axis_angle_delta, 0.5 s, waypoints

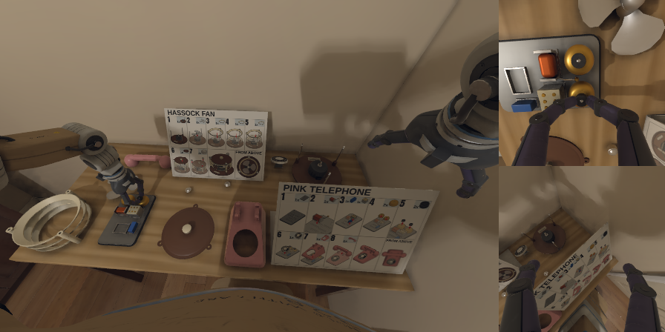R 323 -270 1220, 37 -37 -85, -71 -71 0, 126, tips 0 -74 146, 0 74 147. L 405 470 849, 0 -1 -100, 100 1 0, 12, tips 0 14 145, 0 -14 145. Base. Camera 93 8 1461, 64 6 -77, 9 -100 0

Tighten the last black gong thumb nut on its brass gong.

right position: 0.0 0.0 0.0; thumb: 0.0 0.0 0.0; index: 0.0 0.0 0.0
left position: 0.0 0.1 0.1; rotation: -0.01 -0.13 0.99 2.7; gripper: 2.1; thumb: 0.0 0.4 0.0; index: 0.0 -0.4 0.1
base: 0.0 0.0 0.0
